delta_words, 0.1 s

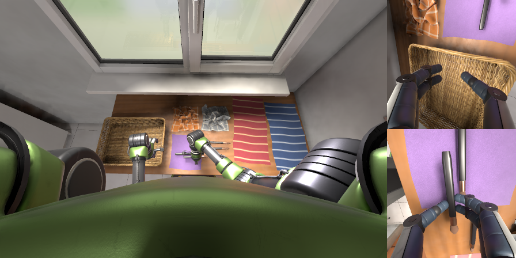R 17 975 180, 1 100 5, -4 -5 100, 11, tips 0 -14 144, 12 14 146, -12 13 146. L -236 867 223, 4 89 45, 1 45 -89, 36, tips 0 27 146, 12 -26 146, -12 -26 146. Base. Head 0 69. Camera 1027, 0 93 36, 100 0 0

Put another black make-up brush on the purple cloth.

R left 48 down 3 away 9 tipnear 1 cw 1 close 11t500506498i500496499m500495498 L right 0 open 1t500500500i500500500m500500500 B500500500
